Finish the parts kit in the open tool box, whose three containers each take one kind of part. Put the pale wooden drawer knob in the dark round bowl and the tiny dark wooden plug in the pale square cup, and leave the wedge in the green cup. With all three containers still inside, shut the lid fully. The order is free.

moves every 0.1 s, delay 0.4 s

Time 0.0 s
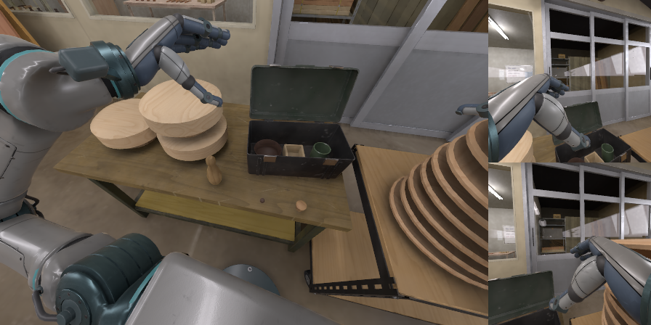C552 R592528315474551582563444554093t515490622i521603619m504605623r487605619l472601598e615572199 L484530327579554529488560421093t515510622i521397619m504395623r487394619l472398598e378576275

hold
Lm500501500
Li498500500m500515501r500508502l500502501
Li496500500m500539494r500536501l501519507
Li495500500m501557477r501558485l504543503
Lm502550466r503560464l508560482
Lm502529471r504537462l509548467
Lr503515473
Lm501503494l503506487
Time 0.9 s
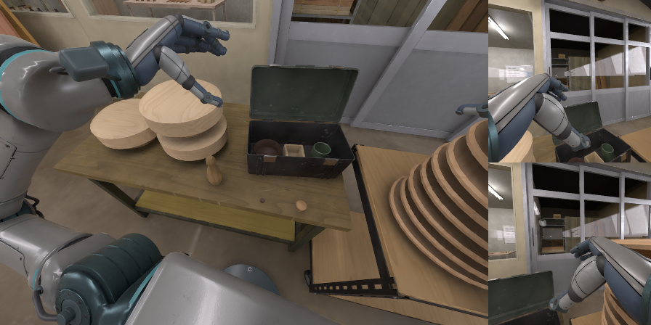C552 R592528315474551582563444554093t515490622i521603619m504605623r487605619l472601598e615572199 L484530327579554529488560421079t515510622i518397619m504435617r487431620l473419605e378576275

Lt500499500i500501500r500502494l502501494
L503503501500501501500t500488500i499511503r500501497
L509508502500503503500t500488500i499510503
L517515504500505506500t500489500
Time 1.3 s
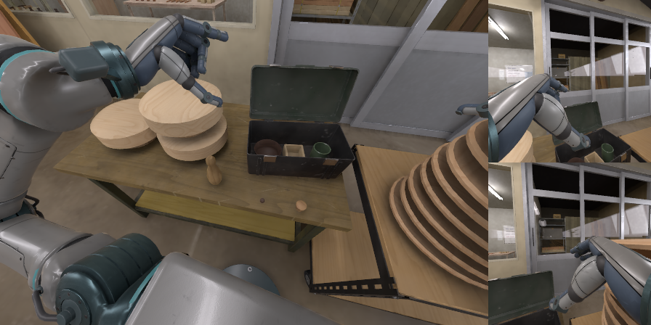C552 R592528315474551582563444554093t515490622i521603619m504605623r487605619l472601598e615572199 L484530327579554529488560421065t515510622i516397619m506463588r491468581l481467574e378576275

L525521507500507508500t500489500i500510502
L531527508501509511500t500495500i500505501m500500499r500500499
L535531508501510512500t501483499i501517501m500501496r500501496l501501497
L537534507501511512500t500499500i500503501m499500500r500500499l501500500
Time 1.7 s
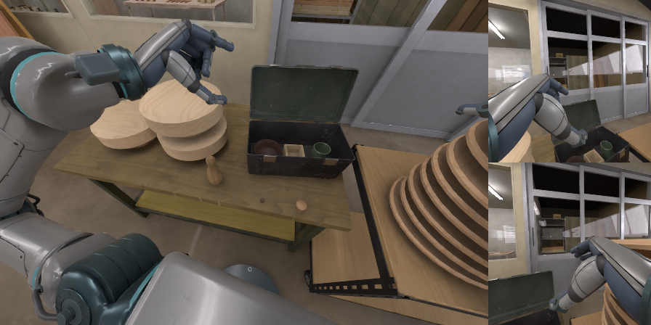C552 R592528315474551582563444554093t515490622i521603619m504605623r487605619l472601598e615572199 L488534327578557525482559421048t515498622i515407621m507464587r491469578l482467571e379574277

L536535506501511512500t500501500m500500501r500500501l500500501
L535536504502511512500i500498500
L535537502502511512500t500501500i500499500
L533537500502510512500
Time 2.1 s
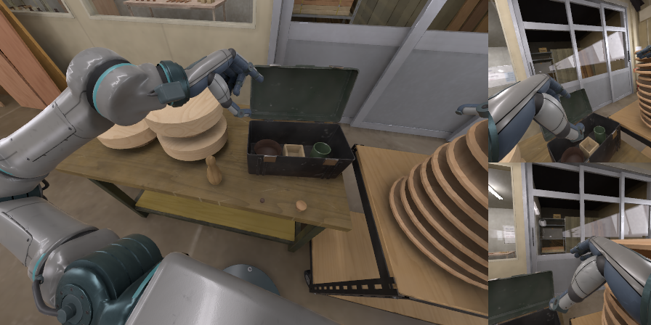C552 R592528315474551582563444554093t515490622i521603619m504605623r487605619l472601598e615572199 L503548330570570514460555426029t516485622i516420623m506464585r492469576l482468569e383567287

L532539498503510512500
L531540497504510511500
L530541496503510510500e527495525
L529542493503509510500e528496524
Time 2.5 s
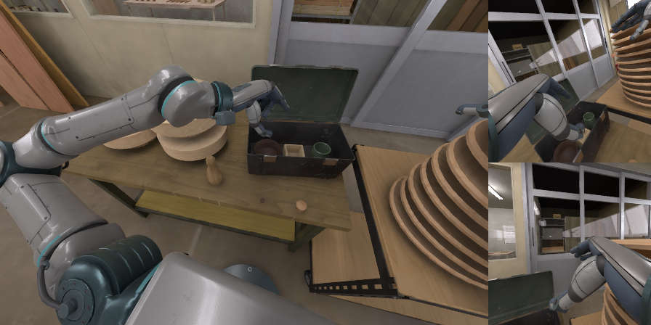C552 R592528315474551582563444554093t515490622i521603619m504605623r487605619l472601598e615572199 L518565331557582505439547436035t515490622i515416623m507464587r492469578l481468571e392560299

L527542492504509510500e530496522
L526542490505509510500e531499521
L525543488505509509500e532500519
L524543487504509509500e534499517
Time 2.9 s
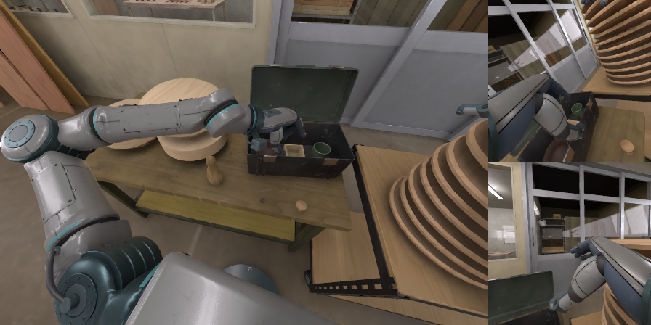C552 R592528315474551582563444554093t515490622i521603619m504605623r487605619l472601598e615572199 L530583329543590502423538449035t515490622i515415623m507464587r492469578l481468571e404557310

L524543487505509509500e536502517
L522540488505508508500
L519536489504507507500
L515528491503506505500
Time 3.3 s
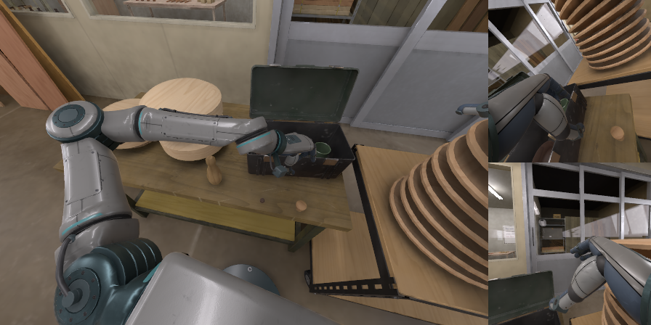C552 R592528315474551582563444554093t515490622i521603619m504605623r487605619l472601598e615572199 L541602324530595503412529463035t515490622i515415623m507464587r492469578l481468571e418556319

L511519494502504504500
L505510497501502502500
hold
hold
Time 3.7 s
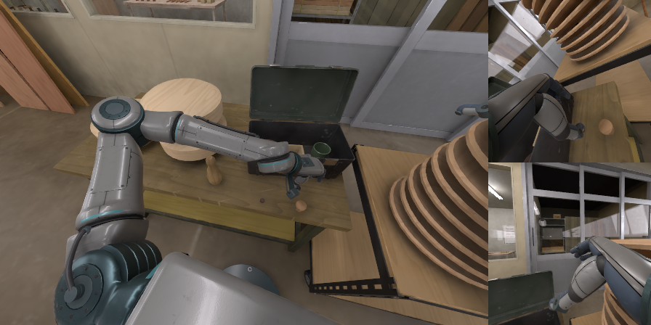C552 R592528315474551582563444554093t515490622i521603619m504605623r487605619l472601598e615573199 L550619319519598506405520476035t515490622i515415623m507464587r492469578l481468571e432558324

hold
L501501500
L500507499
L499514499
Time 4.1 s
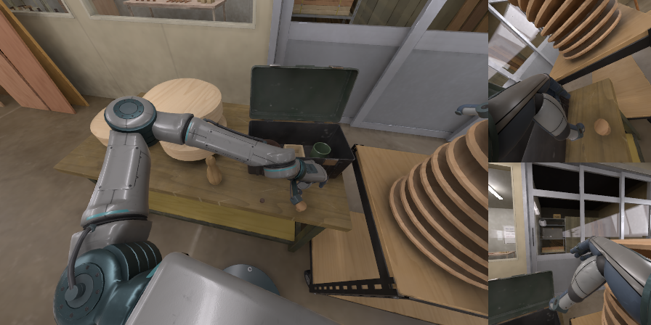C552 R592528315474551582563444554093t515490622i521603619m504605623r487605619l472601598e615573199 L551621318518598506405519477035t515490622i515415623m507464587r492469578l481468571e435558324

L499525498
L499533498e504522504
L499536497e503526504
L499534498e503523503
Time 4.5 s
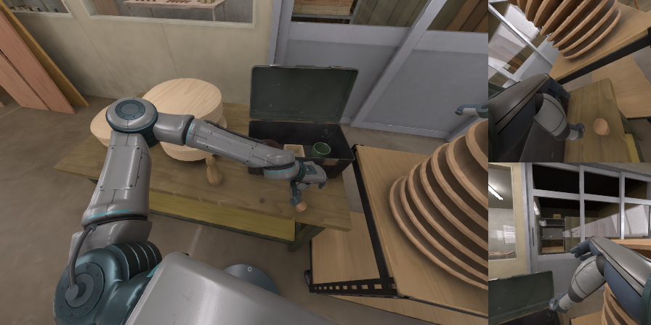C552 R592528315474551582563444554093t515490622i521603619m504605623r487605619l472601598e615573199 L551624318518598506405519477035t515490622i515415623m507464587r492469578l481468571e435560325

L499527498e502517502
L499517499e500511501
L499508499e500508500
hold
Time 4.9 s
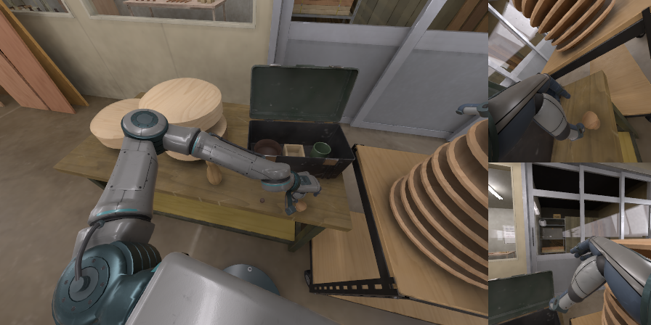C552 R592528315474551582563444554093t515490622i521603619m504605623r487605619l472601598e615573199 L550640317518598506405519477035t515490622i515415623m507464587r492469578l481468571e437569326

hold
L500500500
L500501500
L501506501
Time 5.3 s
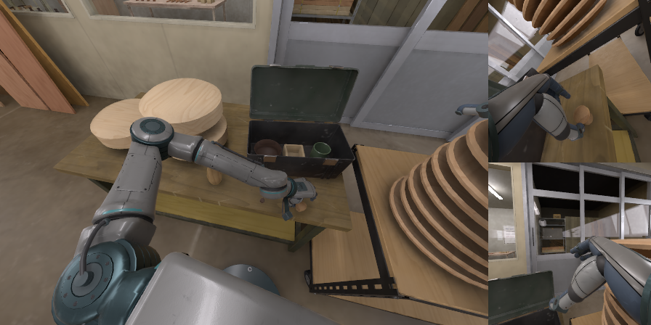C552 R592528315474551582563444554093t515490622i521603619m504605623r487605619l472601598e615572199 L550643317518598506405519477035t515490622i515415623m507464587r492469578l481468571e437573327

L501512501
L501518501
L501520501
L500518500
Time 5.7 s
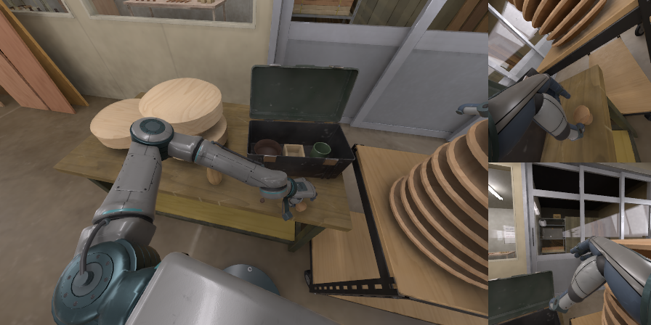C552 R592528315474551582563444554093t515490622i521603619m504605623r487605619l472601598e615572199 L550644317518598506405519477035t515490622i515415623m507464587r492469578l481468571e437573327

L500513500
L500507500
hold
hold
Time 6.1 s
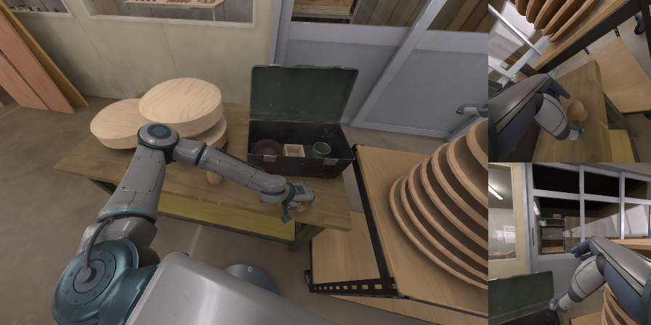C552 R592528315474551582563444554093t515490622i521603619m504605623r487605619l472601598e615572199 L550652317518598506405519477035t515490622i515415623m507464587r492469578l481468571e439578327

Lt500494500i500504500
hold
L501500501i500504500
Lt500499500i500505500
Li500506500
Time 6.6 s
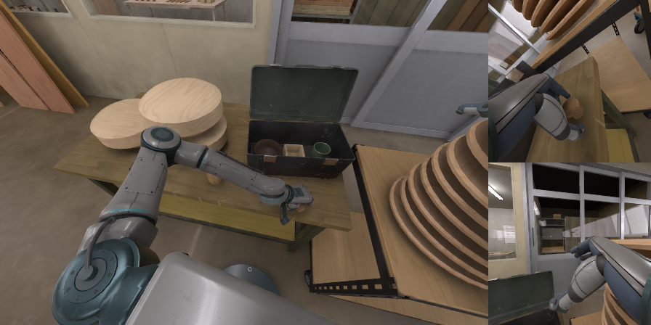C552 R592528315474551582563444554093t515490622i521603619m504605623r487605619l472601598e615572199 L550654317518598506405519477035t515490622i515416623m507464587r492469578l481468571e439579327

Lt500499500
Lt500498500i500505500
Lt500497500i500504500
Lt500497500i500504500
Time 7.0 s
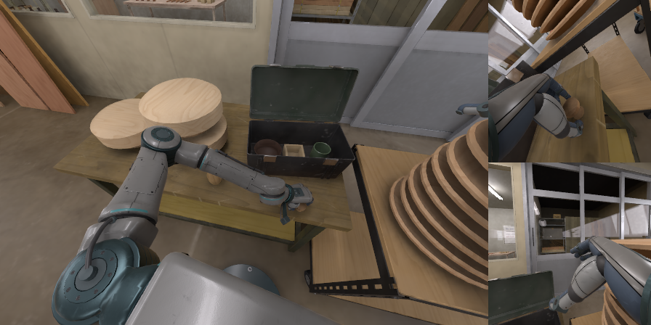C552 R592528315474551582563444554093t515490622i521603619m504605623r487605619l472601598e615572199 L551654317518598506405519477026t515484622i516423623m507464587r492469578l481468571e439579327

Lt500497500i500505500
Lt499495500
Lt500495500i500505500
Lt500497499r500500499
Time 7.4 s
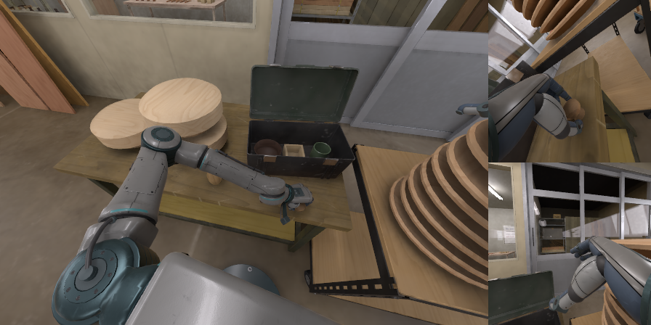C552 R592528315474551582563444554093t515490622i521603619m504605623r487605619l472601598e615572199 L551654317519598506405519477021t515482622i516428623m507464587r492469578l481468571e439579327

Lt501491497i501511498m500501497r500500497l501500498
Lt502483495i502517496m500502496r500501496l502501496
Lt502481495i503519496m500502496r500501496
Lm500502496r500501496l502501496
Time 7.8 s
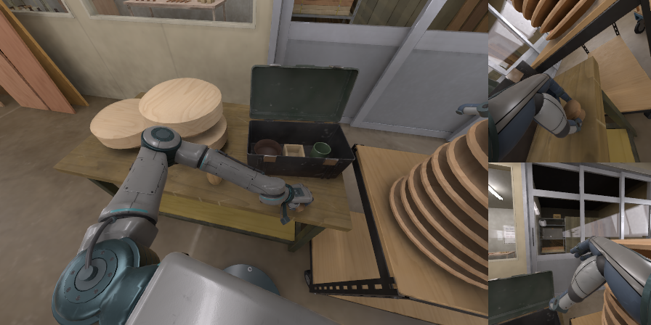C552 R592528315474551582563444554093t515490622i521603619m504605623r487605619l472601598e615572199 L551654317519598506405519477017t515480623i515431623m507464587r492469578l481468571e439579327

Lm500502496r500501496l502500496
L500501500i501517496m500501496r500501496l501501496
L501501500m500501496r500501496l501501496
L501501500m500501496r500501496l501501496
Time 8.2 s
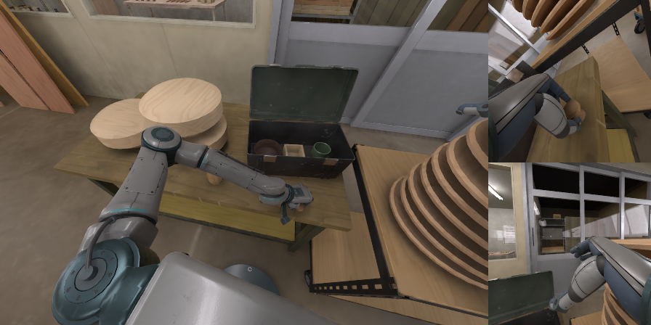C552 R592528315474551582563444554093t515490622i521603619m504605623r487605619l472601598e615572199 L551654317519598506405519477013t515478622i517434623m507466582r492470574l483469566e439579327

Lm500501496r500501496
L501501500m500501496r500501496
Lm500501496r500500496l500499499
L501502500
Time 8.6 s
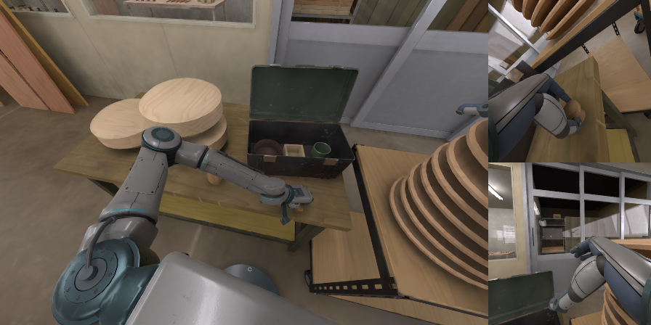C552 R592528315474551582563444554093t515490622i521603619m504605623r487605619l472601598e615572199 L551654317519598506405519477013t515479622i515434623m507467578r492471570l484470561e440580327

Lm500500497r500500497l500499499
L500501501
L500496501m500499498r500500497e499498500
L500490500e499495500
L501486500e500492500
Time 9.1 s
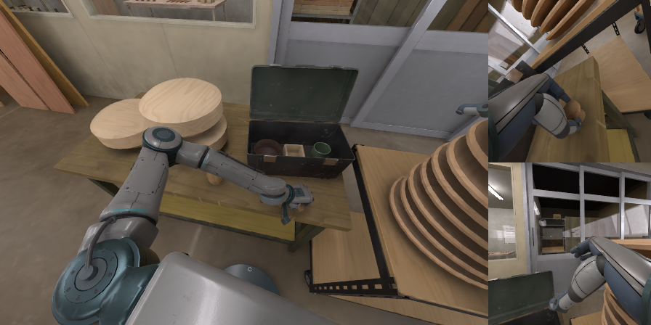C552 R592528315474551582563444554093t515490622i521603619m504605623r487605619l472601598e615572199 L551654317519598506405520477012t515479622i515434623m507469572r492472566l483469558e440580327

L500486500e500491500
Le500495500
L500498500
L500499500
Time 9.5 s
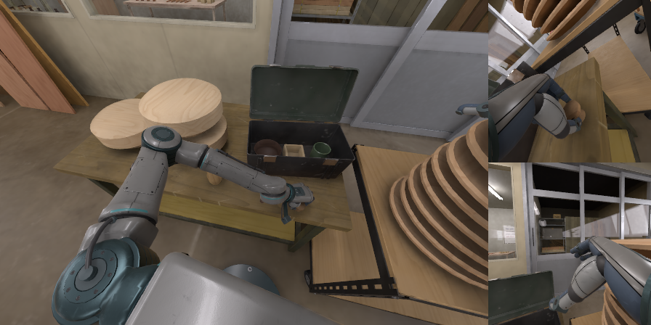C552 R592528315474551582563444554093t515490622i521603619m504605623r487605619l472601598e615573198 L551651317518598506405519477013t515479622i515434623m507468570r492472565l483469557e439578327

hold
L500499500
L499494503
L498486506500498501500
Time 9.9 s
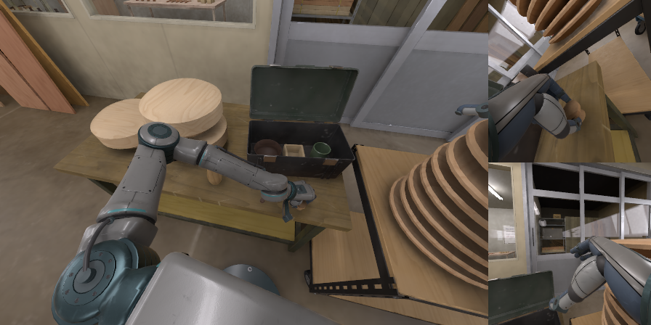C552 R592528315474551582563444554093t515490622i521603619m504605623r487605619l472602598e615572199 L551649317518598506405519477013t515479622i515434623m507468570r492472565l483469557e439576327

L497475509500497501500
L495466511499496501500e491477498
L494458513499495501500e489474496
L494454515499494501500e490470494
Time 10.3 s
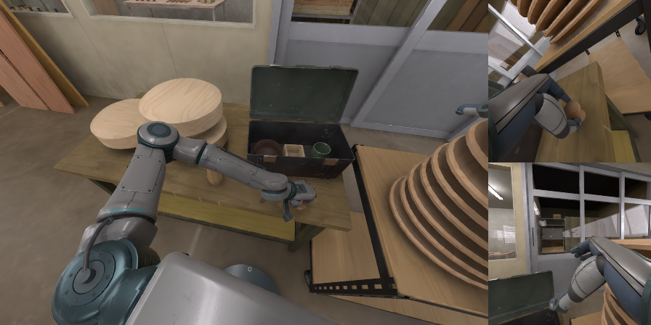C552 R592528315474551582563444554093t515490622i521603619m504605623r487605619l472601598e615572199 L551647318518598506405519476013t515479622i515434623m507468570r492472565l483469557e439573327

L494454515499495502500e490471493
L493453517499494502500e490474492
L491456521499493502500
L489461526498492502500
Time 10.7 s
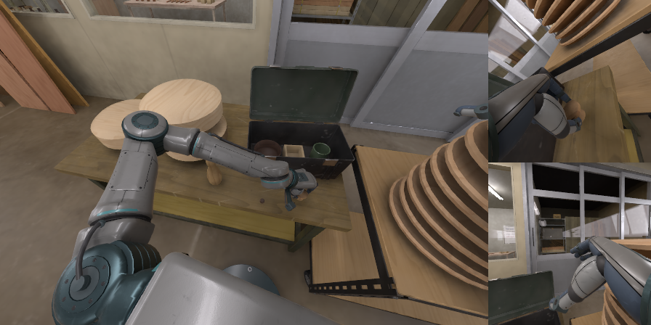C552 R592528315474551582563444554093t515490622i521603619m504605623r487605619l472602598e615573199 L549631324516598507406518469013t515479622i515434623m507468570r492472565l483469557e434562325

L487471535498489502500
L484482541498487503500
L482491545498486503500
L481497546498485503500
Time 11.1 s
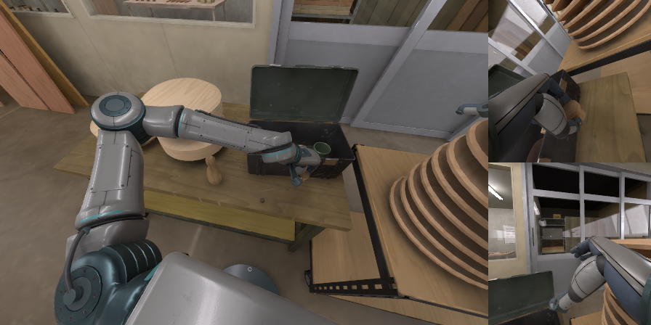C552 R592528315474551582563444554093t515490622i521603619m504605623r487605619l472602598e615572199 L545611332513599507410515460013t515479622i515434623m507468570r492472565l483469557e430552322

L480500546498485503500
L481502545499486503500
L482507544499486504500
L483513543498485504500
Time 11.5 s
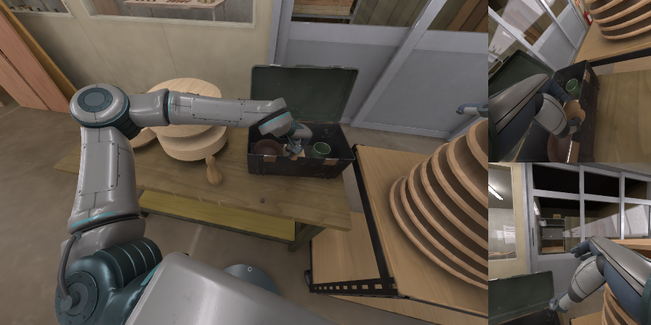C552 R592528315474551582563444554093t515490622i521603619m504605623r487605619l472602598e615572199 L537604350508600505419509442013t515479622i515434623m507468570r492472565l483469557e427549320

L486519537498487503500
L489522528499490502500e508511506
L492519519500493501500
L495512511500496501500
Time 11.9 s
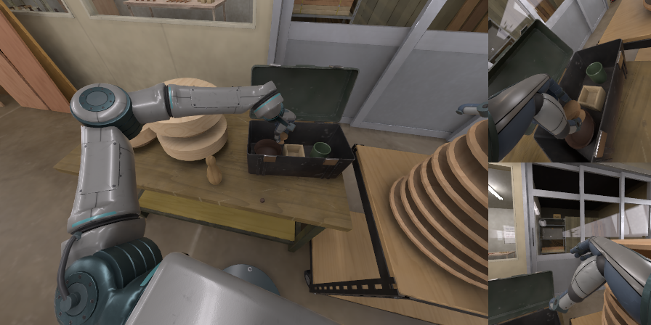C552 R592528315474551582563444554093t515490622i521603619m504605623r487605619l472602598e615572199 L529606370502600503433503426013t515479622i515434623m507468570r492472565l483469557e430550321

L498506505
L500502501501499500500
hold
hold
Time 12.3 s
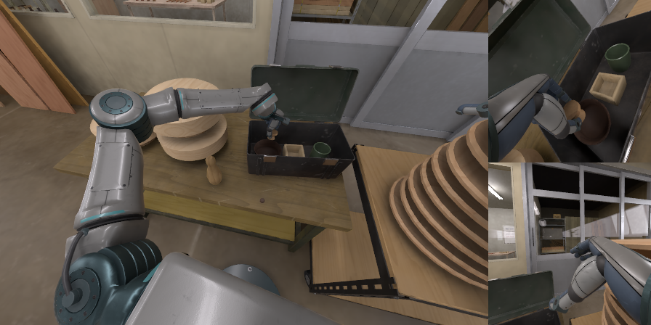C552 R592528315474551582563444554093t515490622i521603619m504605623r487605619l472602598e615572199 L524615381499600500444500417013t515479622i515434623m507468570r492472565l483469557e433554323

L500506500
L501514501
L502523503
L503530505
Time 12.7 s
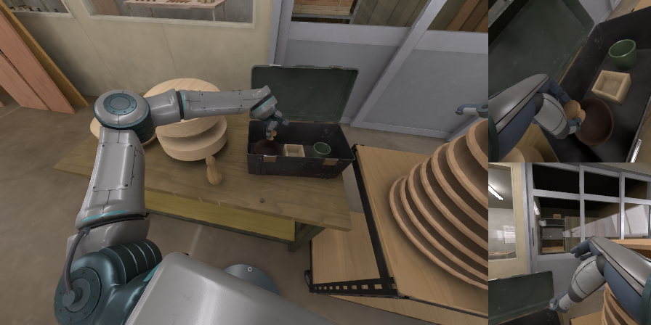C552 R592528315474551582563444554093t515490622i521603619m504605623r487605619l472602598e615572199 L524616382499600501445500416013t515479622i515434623m507468570r492472565l483469557e433554323

L504538505
L504541505
L503539504
L502533502
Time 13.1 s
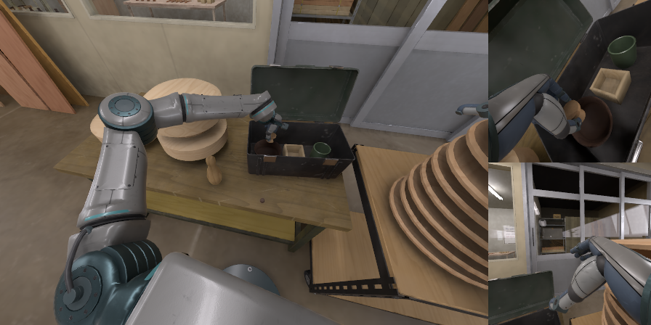C552 R592528315474551582563444554093t515490622i521603619m504605623r487605619l472602598e615572199 L525623383499600501445500416013t515479622i515434623m507468570r492472565l483469557e435558325

L500527501
L500524500e504514502
L500518501e502511501
L500513500t500486497i502513497e502508501
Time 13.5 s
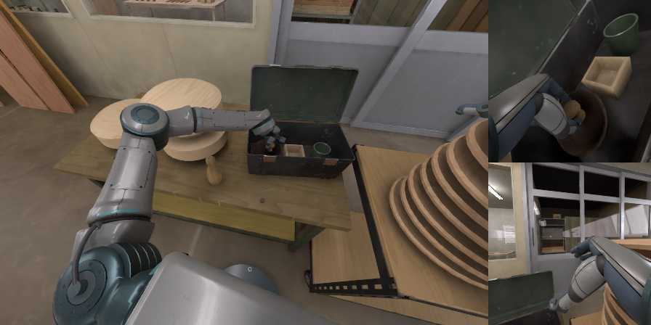C552 R592528315474551582563444554093t515490622i521603619m504605623r487605619l472602598e615572199 L526640385499600501445500416013t515479622i515434623m507468570r492472565l483469557e439565326

L500507499t500495499i501504499r500500499e500503500
L499502499t500501500i500499500r500499500e498503500
L499499499t501504500i500497500r499500500e499500500
L499500498t500505500i499496500r500500499e499499500
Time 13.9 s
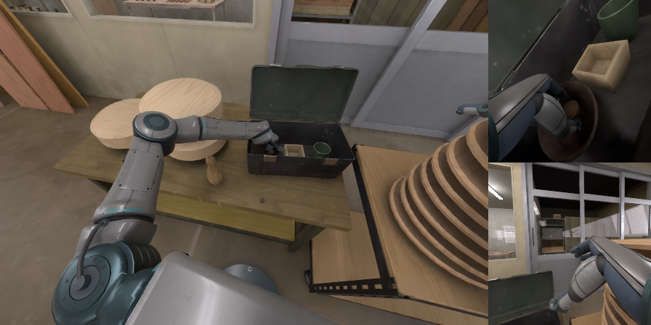C552 R592528315474551582563444554093t515490622i521603619m504605623r487605619l472602598e615573199 L526650385499600501445500416013t515479622i515434623m507468570r492472565l483469557e440570327

L499500498t500510500i500486500m500500506r500500503l500500506
L498500498t500506500i500489500m500498511
Lt500501500m500498507r499498509l499499509
Lt500497500i500499500m499497509l499499506
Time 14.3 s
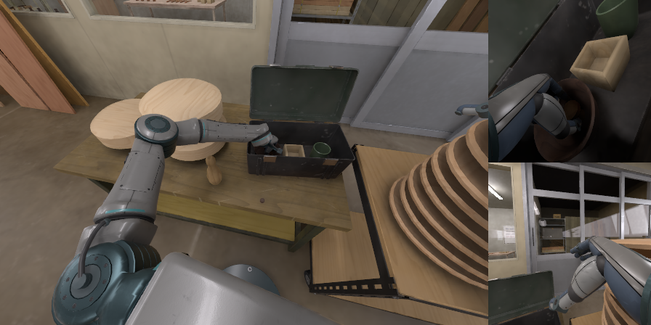C552 R592528315474551582563444554093t515490622i521603619m504605623r487605619l472602598e615572199 L526651384499600501445500416017t515481622i515431623m507468570r492471565l483469557e440570327

Lm499498507r499500505
Lr500499503l500499502
Lm500499503r500499503l500499502
L500498500l500499504
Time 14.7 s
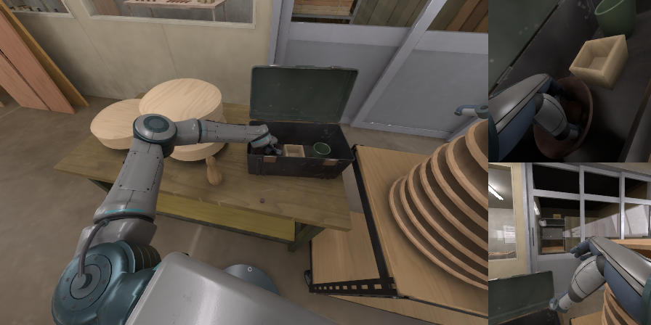C552 R592528315474551582563444554093t515490622i521603619m504605623r487605619l472602598e615573199 L525651384499600501445500416029t515487622i515420623m507466579r492470572l482469564e439570327

L500492500
L500483500
L500470500
L500459498500501500500t500496500i500506500
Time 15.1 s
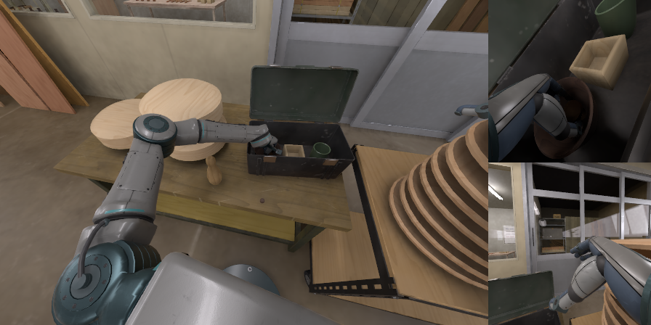C552 R592528315474551582563444554093t515490622i521603619m504605623r487605619l472602598e615573199 L525651384499600501445500416028t515485622i515420623m506464586r492469577l482468568e439570327

L499452494499503500500
L498449490499506500500i500505500e486481494
L496450485500508500500i500504500
L494454477499510500500
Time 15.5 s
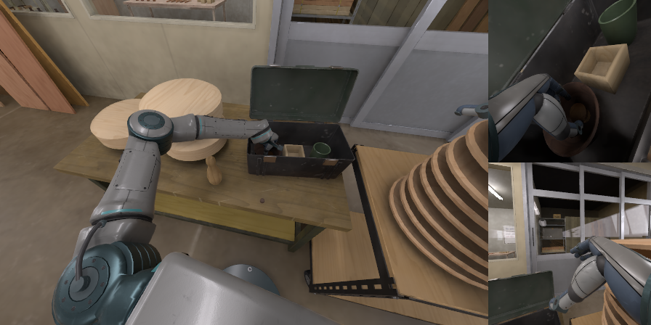C552 R592528315474551582563444554093t515490622i521603619m504605623r487605619l472602598e615573198 L525641384499600501445501416028t515485622i515420623m506464586r491469578l482467570e437564326

L491466466499512500500t500499500
L488479456499513500500t500496500
L486491451498513500500
L486499449498513500500i500504500l501500500
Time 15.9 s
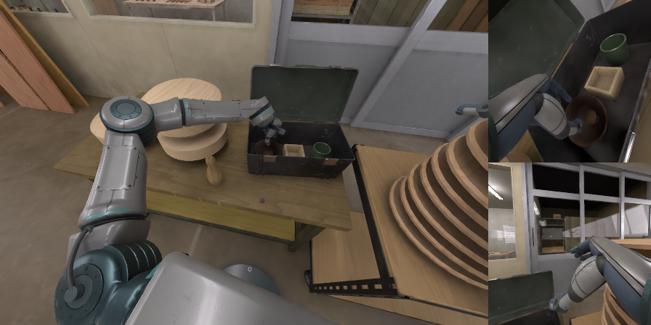C552 R592528315474551582563444554093t515490622i521603619m504605623r487605619l472602598e615572199 L524619378499600501437501422020t515481622i515427623m506464586r491469578l482467570e429555322

L487505448499513499500t500492498i501510498m500501498r500501497l501501498
L487511449499512499500t500496499i500504499m500499500r500500499l500500501
L488522455498510500500t499501500i499496500m500499501r500499500
L489533461498508500500i499493501r500499501
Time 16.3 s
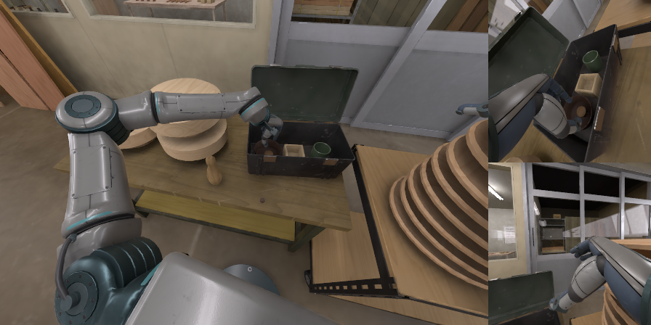C552 R592528315474551582563444554093t515490622i521603619m504605623r487605619l472602598e615572199 L519610359500600500423500436017t515478622i515428623m506464586r491469578l482467570e415552316

L491542469499506500500t500503501m500500501e491520498
L494546476499505500500
L495546479499504500500
L495540482500503500500
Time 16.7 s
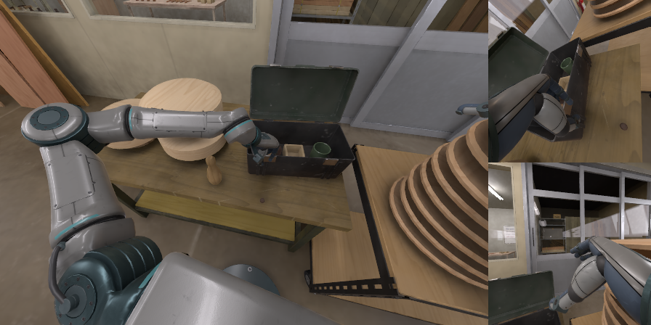C552 R592528315474551582563444554093t515490622i521603619m504605623r487605619l472602598e615572199 L513617338501600500414500449012t515475621i515431622m506463586r492469578l482468570e406557312

L496530486
L497519491500501500500
L499509496
hold
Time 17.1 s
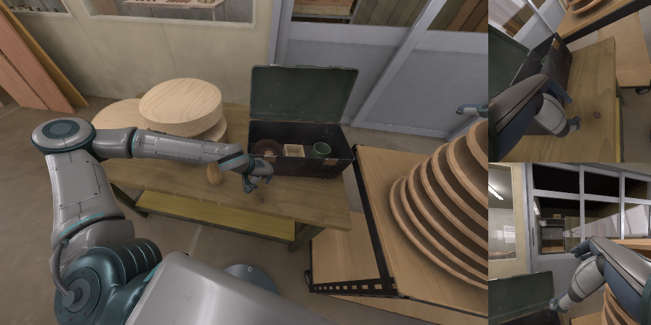C552 R592528315474551582563444554093t515490622i521603619m504605623r487605619l472602598e615572199 L511636327501600499410500455016t515477622i515429623m506463587r492468578l481468571e404564312

hold
hold
L503506502
L507513503
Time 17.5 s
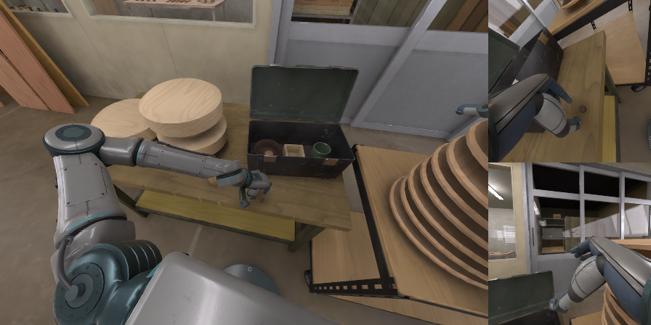C552 R592528315474551582563444554093t515490622i521603619m504605623r487605619l472602598e615572199 L510643324501600499410500457016t515477622i515429623m506463587r492468578l481468571e405566313

L509520503
L508522503e513511509
L505519502e509511506
L502515501e504510503
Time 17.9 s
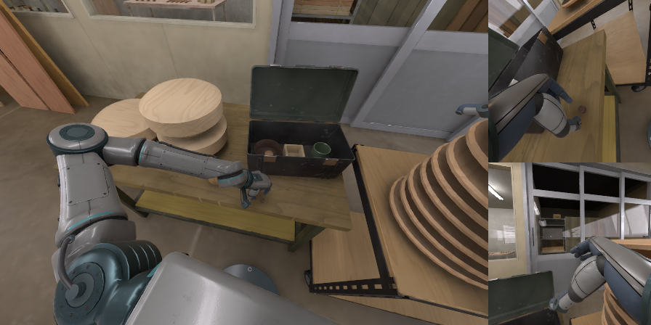C552 R592528315474551582563444554093t515490622i521603619m504605623r487605619l472602598e615572199 L511646324501600499410500457016t515477622i515429623m506463587r492468578l481468571e407567315

L500512500
L500509500500500500500
L500506500
hold
